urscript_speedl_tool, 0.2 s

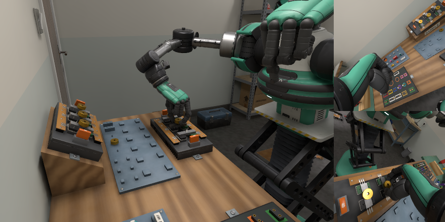R 38 315 696, 1 100 0, 90 -1 -44, 18, tips 14 30 123, 23 64 125, 6 62 125, -10 40 61, -21 40 55. L 181 82 355, 0 100 0, 93 0 38, 0, tips 21 -44 81, 17 -48 125, 6 -43 74, -10 -40 66, -22 -38 60. Base. Camera 387, 0 38 93, 100 0 0

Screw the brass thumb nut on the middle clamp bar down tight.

speedl(in_tool([0.000, -0.003, 0.001, 0.02, -0.02, 2.25]), a=5) # right
rq_move(245) # right
set_thumb([0.002, 0.005, -0.003]) # right
set_index([-0.001, -0.007, -0.002]) # right
set_middle([0.001, -0.005, -0.003]) # right
set_ring([0.000, 0.000, -0.006]) # right
set_little([-0.001, 0.001, -0.007]) # right
speedl(in_tool([0.000, 0.000, 0.000, 0.00, 0.00, 0.00]), a=5) # left
rq_move(255) # left
set_thumb([0.000, 0.000, 0.000]) # left
set_index([0.000, 0.000, 0.000]) # left
set_middle([0.000, 0.000, 0.000]) # left
set_ring([0.000, 0.000, 0.000]) # left
set_little([0.000, 0.000, 0.000]) # left
set_base([0.000, 0.000, 0.00])
